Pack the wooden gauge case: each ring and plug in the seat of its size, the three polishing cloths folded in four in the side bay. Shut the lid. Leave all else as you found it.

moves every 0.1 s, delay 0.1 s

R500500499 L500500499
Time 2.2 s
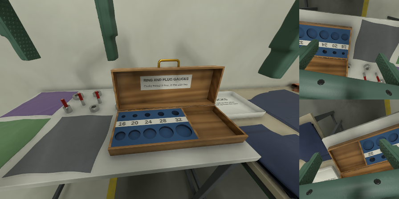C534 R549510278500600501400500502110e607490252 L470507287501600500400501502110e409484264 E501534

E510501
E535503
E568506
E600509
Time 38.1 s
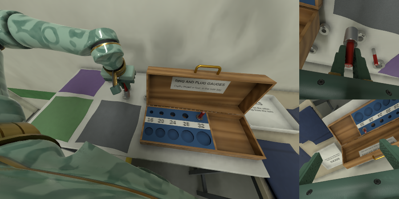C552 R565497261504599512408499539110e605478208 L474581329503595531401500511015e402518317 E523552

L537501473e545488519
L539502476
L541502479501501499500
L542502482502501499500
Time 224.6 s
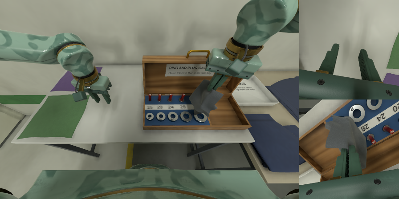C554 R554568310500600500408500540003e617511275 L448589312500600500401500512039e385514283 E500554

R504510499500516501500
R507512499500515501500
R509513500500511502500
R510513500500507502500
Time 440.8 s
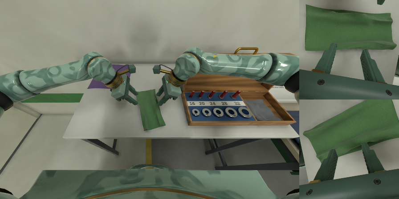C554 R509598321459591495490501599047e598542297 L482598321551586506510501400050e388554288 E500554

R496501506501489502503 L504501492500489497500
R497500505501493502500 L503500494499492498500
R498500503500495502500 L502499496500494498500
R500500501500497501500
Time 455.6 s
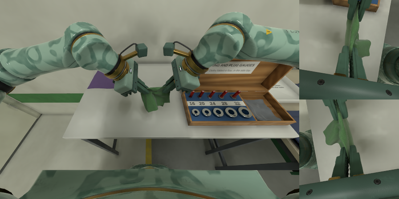C554 R513572314455588517497479598005e608530290 L495572312554582519503521402005e396542295 E500554

R505499500510501500500 L504499501510501500500
R504499500511501501500 L503499501510501500500
R504499501511501501500 L503499501510501500500
R504499500510501500500 L503499501510501501500
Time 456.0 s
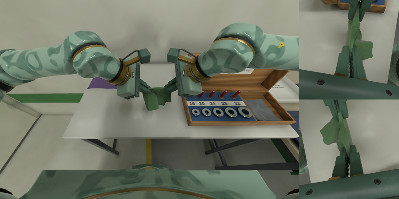C554 R515572314455583532498464593005e611530288 L497572313554579530501535406005e396541296 E500554

R504500500508501500500 L503499501509501501500
R503500500507500500500 L502499500508501500500
R502499500505500500500 L502499500506500500500
R502499500504500500500 L501499500504500500500
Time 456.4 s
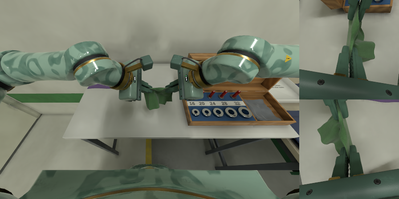C554 R516572314455580540499454589005e612530286 L498572314554575539500545411005e397541297 E500554

hold
hold
hold
hold
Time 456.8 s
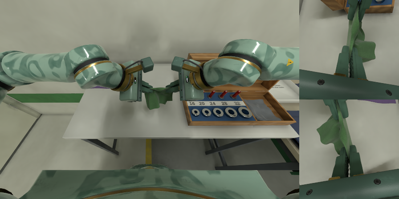C554 R516572314455579542499453588005e613530286 L499572314554574540500547412005e398541297 E500554

hold
B500498500
B500493500
B500484500
B500474500
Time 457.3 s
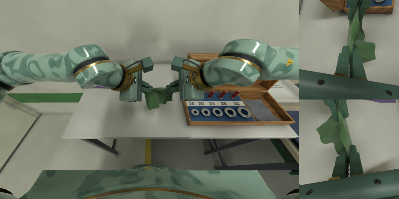C554 R516572314455579542499453588005e614530286 L499572314554574540500547412005e398541297 E500554

B500466500
B500459500
B501453500
B501449500
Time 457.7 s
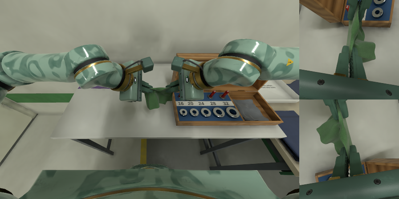C554 R516572314455579542499453588005e613530286 L499572314554574540500547412005e398541297 E500554

B500445500
B500443500
B501441500
B501441500
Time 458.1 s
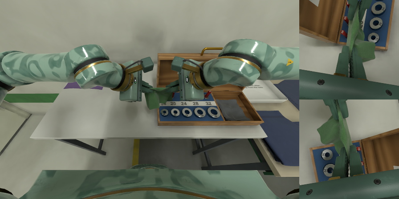C554 R516572315455579542499453588005e613530286 L499572314554574540500547412005e398541297 E500554

B500444500
B500447500
B501452500
B501458500
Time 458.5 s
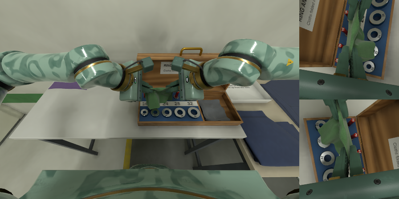C554 R516572315455579542499453588005e612530286 L498572314554574540500547412005e397541297 E500554

B500465500
B500474500
B500482500
B500490500
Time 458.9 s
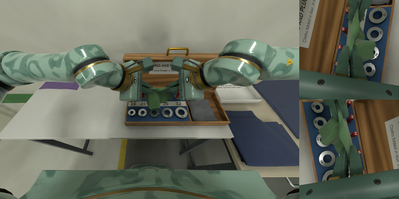C554 R516572314455579542499453588005e612530286 L498572314554574540500547412005e397541297 E500554

hold
hold
hold
hold
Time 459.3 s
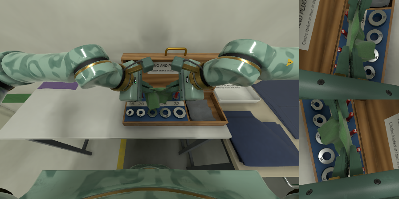C554 R516572314455579542499453588005e613530286 L499572314554574540500547412005e398541297 E500554

hold
hold
hold
hold
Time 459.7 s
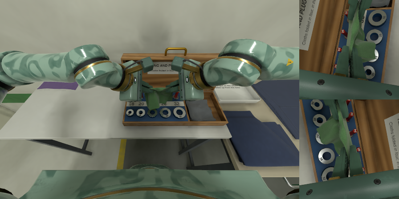C554 R516572314455579542499453588005e613530286 L499572314554574540500547412005e398541297 E500554

R505499498499500500500 L506500499498500500500
R510499497497501500500 L512500498497500500500
R517499495495501500500 L519499496495500500500
R522500495493500499500 L523499495493500500500
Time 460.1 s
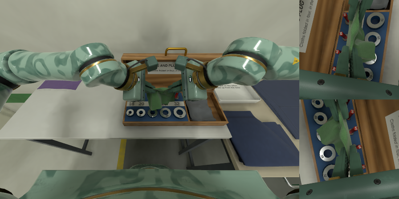C554 R520572313455580539500456590005e616530282 L503572313554576536500543410004e402541299 E500554

R525500495492500499500 L525499494492500500500
R526500495492500500500 L526499494492500500500
R527499494492500500500 L527499494492501500500
R527499494491501500500 L527499494492501499500
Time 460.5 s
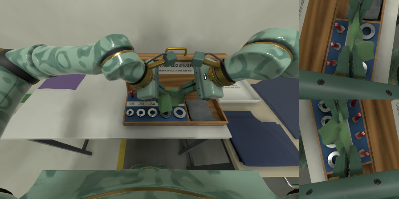C554 R531572311455585529499467594005e624531272 L514572311554580526500531405004e414541304 E500554

R526499495491501499500 L526500494492500499500
R526500495491500499500 L526500494492500500500
R527500495492500500500 L527499494492500500500
R527500494492500500500 L527499494492500499500
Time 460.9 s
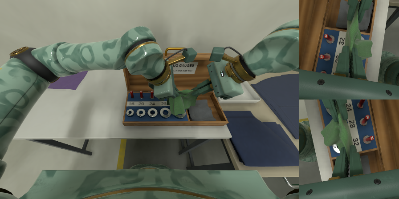C554 R543572309456588518500479598005e629532263 L526572308554583516500519402004e426541307 E500554

R527500493492500500500 L527500494492500499500
R526500493492500499500 L526500493493500500500
R526502492493500499500 L525501492494500500500
R526503490494500500500 L525503490494500500500
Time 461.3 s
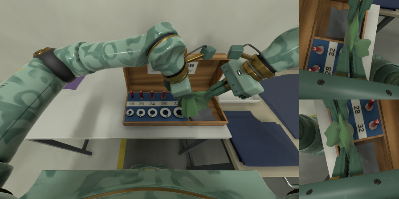C554 R554572306456589508500491600005e633533255 L537572306554584507499508400004e437543308 E500554

R524504488495500500500 L524504488495500499500
R523505488496500499500 L523505487497500499500
R522507486497500499500 L522506486498500500500
R522508485 L522507485
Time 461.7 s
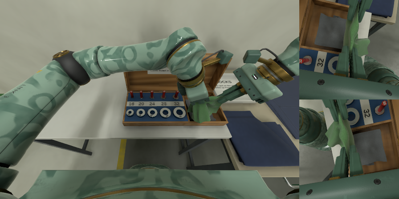C554 R564575301456590503500496600005e635534245 L547575301554584502499502400004e447544307 E500554

R521508484498500500500 L521508484499500500500
R519507485 L519507485499500499500
R517506487 L516506487
R514505490499500499500 L513505489
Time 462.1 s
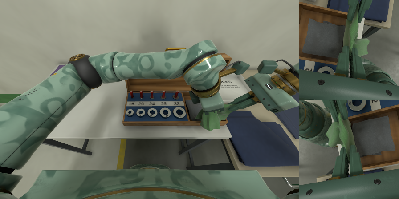C554 R572578295456590502500498600005e637536234 L556578295555584501499501400004e456546305 E500554

R510504492 L510504492499500500500
R507502495 L507502494
R503501497 L503501497
hold
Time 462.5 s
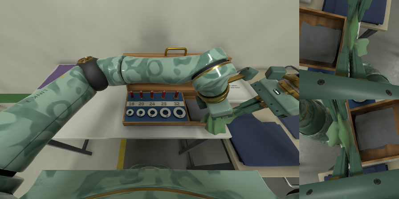C554 R576579292456590501500499600005e637536230 L559579292555584500500500400004e459547304 E500554

hold
hold
hold
hold
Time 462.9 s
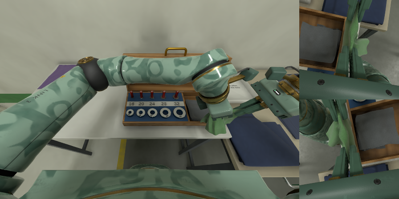C554 R576580292456590501500499600005e637536230 L559579292555584500500500400004e459547304 E500554

hold
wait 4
R500501499 L500502499
R501504499 L500504498
R501507498 L499506498
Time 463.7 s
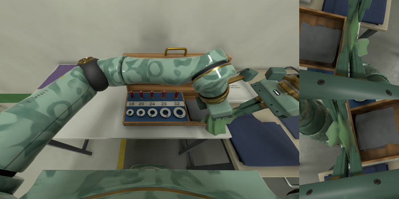C554 R576580292456590501500499600005e637536230 L559580292555584500500500400004e459547304 E500554

R500509498 L499508498
R499510497 L499510497
R500510497 L500511497
R500510499 L500511498
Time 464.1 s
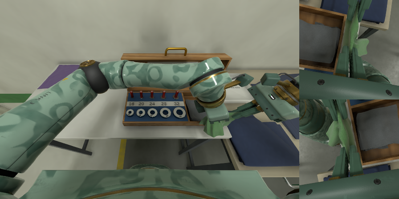C554 R576585291456590501500499600005e637536229 L559585291555584500500500400004e459550304 E500554

R500510501 L500510500
R500509503499501500500 L499509504499500500500
R500508506 L499508507
R500506509499500500500 L499506509499500500500
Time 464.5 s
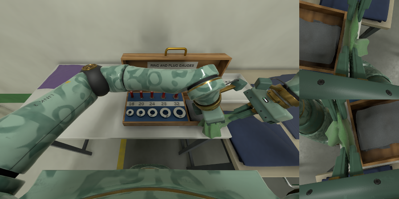C554 R576589293456590500501500600005e637536231 L559589293555584499499499400004e458552303 E500554

R500504510 L499504510499500500500
R500502510499500500500 L500503510
R499502510 L500502511499500500500
R499502510499500500500 L499502511499500500500
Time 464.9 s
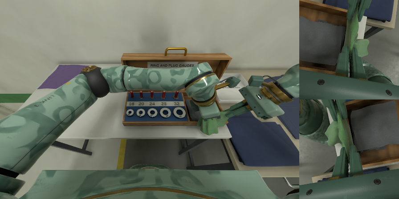C554 R576590297456590499500502600005e637537236 L559590297555584498499498400004e457553303 E500554

R500503511 L499502511499500500500
R500503511499500500500 L500502510499500500500
R500503510 L500503510499500500500
R500503510499500499500 L500503510499500500500
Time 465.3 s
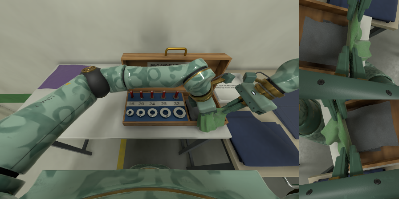C554 R576592302456590497500503600005e636537241 L559592302554584496499496400004e457554303 E500554

R500503510 L499503510499500500500
R500504510499500500500 L499504510499500500500
R500505509 L500505510499500500500e500507498
R500506509499500500500e498499511 L500506509499500500500
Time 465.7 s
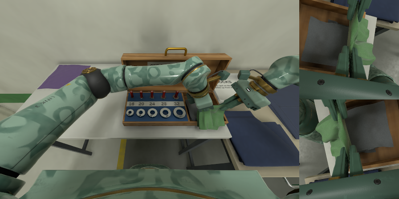C554 R576594306456590496500505600005e635538246 L559594306555584495499494400004e457556303 E500554

R500506509e498498510 L500506508499500500500
R499506509499500500500e498498510 L500506508
R500506508 L499507509499500500500
R500506508 L499507509
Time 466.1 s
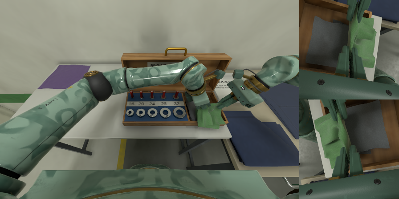C554 R576596310456590494500506600005e634537251 L559596310555584493499493400004e458557302 E500554

R500507508499501499500 L500506509499500500500
R499506509 L500506508
R500506509499500500500 L499506508
R500507508 L499507508499500500500
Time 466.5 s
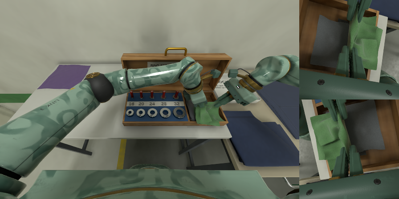C554 R576599314456590493501508600005e633538255 L559599314555583492499492400004e458558302 E500554

R500507508 L500507509
R500507508 L500507508
R499506508 L500506508
R499506507499500500500 L500506508
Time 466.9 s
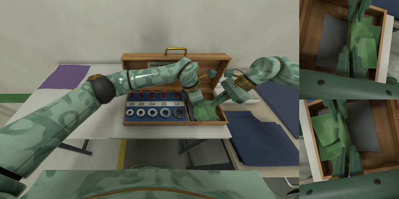C554 R576603318456590493500508600005e631539258 L559603318555583491499491400004e460559301 E500554

R500506507 L500506507499499500500
R500506507 L499506506
R500505506 L499505506
R500503504 L500503504
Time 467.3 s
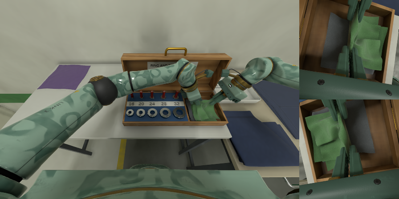C554 R576605321456589492500509600005e630540262 L558605320555583491500489401004e461560300 E500554

R500502502 L500501503
L500500501
hold
hold
R500499500499500500510 L500500500500501500510
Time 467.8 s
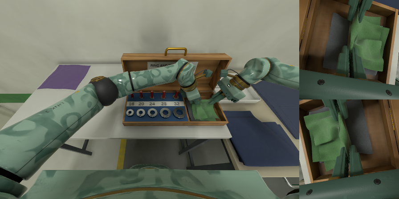C554 R576606321456590492500509600005e630540262 L559606321555583491500490401004e461560300 E500554

R500499501 L500500500500501500511
R500500502 L500499501
R500500502500501500508 L500499501500500500507
R500499501 L500499502
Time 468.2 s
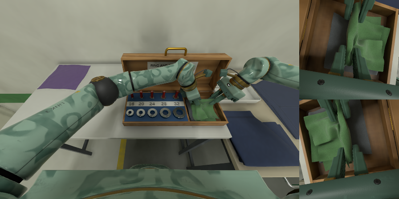C554 R576606322456589491501510599023e629540263 L559606322555583491499489401022e462560300 E500554

R500499501500500500503 L500500501500501499504
L500500501
L500500501500500500500
R500499500
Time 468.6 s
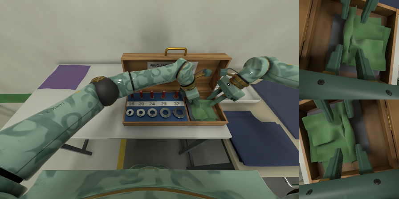C554 R576606323456589491501510599026e629540263 L559606323555583490498489401026e462560300 E500554

hold
hold
hold
R500500501502501499500 L500499501502500500500
R500500502505501499500 L501499503504500500500
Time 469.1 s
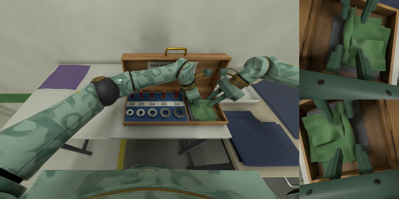C554 R576606323456589491501510600026e629540263 L559606323555583490498490401026e462560300 E500554

R501500503507501500500 L501499504507500500500
R502500505508500500500 L501500505508500500500
R502500506509500500500 L501500506509500500500
R501500507510500500500 L502500507510500500500
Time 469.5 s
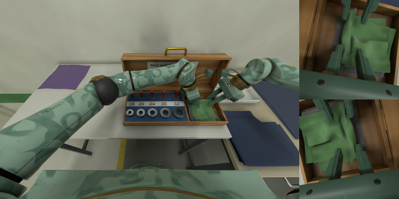C554 R577606325457590501502499600026e630540260 L559606325555584499498500400026e461559301 E500554

R501500507510500500500 L502500507510500500500
R501500507510500500500 L501500507510500500500
R500501508511500500500 L500500507510500500500
R500500508511500500500 L499500507510500500500
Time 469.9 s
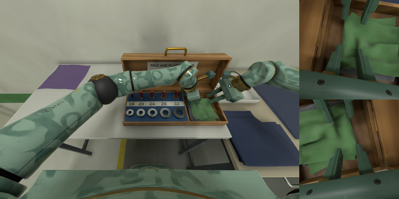C554 R577606328457589514501485599026e632541257 L560606328555583511498515401026e461559301 E500554

R500500508510500500500 L499500509511500499500
R500499508510500500500 L500499509510500499500
R499497508509500500500 L500497508509500500500
R500495507508500500500 L500494506508500500500
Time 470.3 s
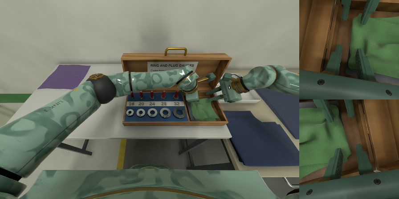C554 R577606332457586528501470595026e633541254 L560606332555580523498529404026e460558301 E500554

R500492504506500500500 L500492503506500500500
R500490501 L499491501
R499490498 L499491498
R500491497 L500490497
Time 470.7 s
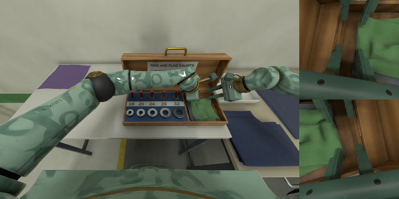C554 R577603333457584533501464593026e633541253 L560603333555579529498536407026e459556302 E500554

R500491496499500500500 L500491496499499500500
R500490495498500500500 L500491495498500500500
R499491494498500500500 L500491494498500500500
R499492494497500500500 L500491494497500500500
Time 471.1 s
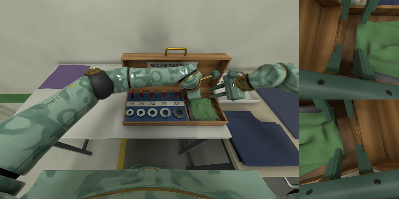C554 R577599332457584532501465594026e634540251 L560599332555579528498534406026e459554303 E500554

R500492493497500500500 L500492493497500500500
R500492493497500500500 L500493493497500500500
R500492493497500500500 L500493493497500500500
R500492493497500500500 L499492493497500500500
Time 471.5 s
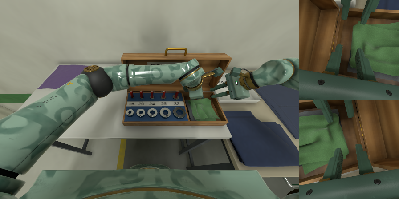C554 R577596329457586528501469595026e634539250 L560596329555580524499530405026e459552303 E500554

R500493493497500500500 L499492493498500500500
R499493493497500500500 L500493494498500500500
R499493494 L500494494497500500500
R500495496498500500500 L500495495
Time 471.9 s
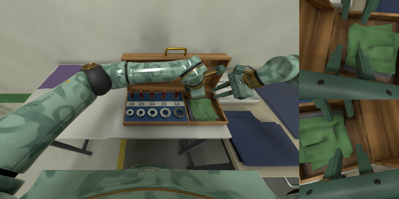C554 R577593326457587525502473596026e634538249 L560593326555581521499527404026e458551304 E500554

R500496497 L500496497499500500500
R499497497 L500497498499500500500
L500498498
R500499499
